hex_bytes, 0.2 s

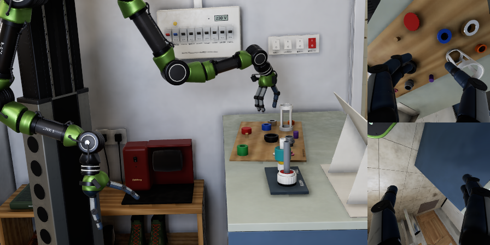R -250 666 1459, 55 83 -4, 78 -50 38, 126, tips 0 -75 146, 12 74 147, -12 74 147. L 333 490 2048, -1 100 -1, 77 1 64, 65, tips 0 42 145, 12 -41 146, -12 -41 146. Base. Camera 1500, -1 26 97, 100 5 0

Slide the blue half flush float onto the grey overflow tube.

80080080080080080000080080080080080080080080080091491291B80080080079B800800800800800800800800800800800800
